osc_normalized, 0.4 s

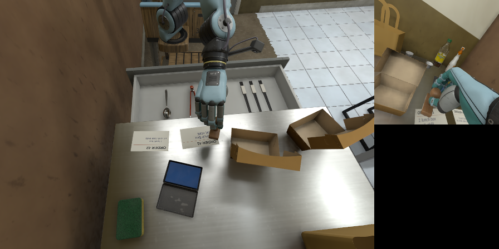R 877 122 274, 38 14 -91, 91 -24 34, 22, tips 15 27 124, 21 63 126, 4 65 126, -12 57 122, -27 58 109. Camera 1126 43 702, -48 -2 -88, -3 100 -1

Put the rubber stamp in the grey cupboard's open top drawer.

[-0.516, 0.135, -0.119, -0.014, 0.038, -0.313, 0.84, 0.000, 0.000, 0.000, 0.000, 0.000, 0.000, 0.000, 0.000, 0.000, 0.000, 0.000, 0.000, 0.000, 0.000, 0.000]
